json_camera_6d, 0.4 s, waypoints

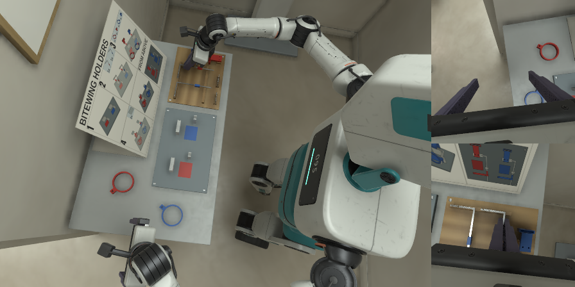R -111 -307 1057, -44 21 87, 12 -95 29, 3. L -241 291 753, -45 21 87, 11 -95 29, 128. Base. Camera 960, 11 -28 -95
{"right": {"position": [-0.111, -0.307, 1.057], "rotation": [-0.890, -0.233, -0.392, 0.123, -0.950, 0.286], "gripper": 0.003}, "left": {"position": [-0.241, 0.291, 0.753], "rotation": [-0.887, -0.228, -0.402, 0.114, -0.951, 0.288], "gripper": 0.128}, "base": [0.000, 0.000, 0.000]}

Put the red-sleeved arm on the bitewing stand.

{"right": {"position": [-0.105, -0.295, 1.001], "rotation": [-0.889, -0.234, -0.395, 0.123, -0.950, 0.286], "gripper": 0.000}, "left": {"position": [-0.241, 0.291, 0.753], "rotation": [-0.887, -0.228, -0.402, 0.114, -0.951, 0.288], "gripper": 0.128}, "base": [0.000, 0.000, 0.000]}
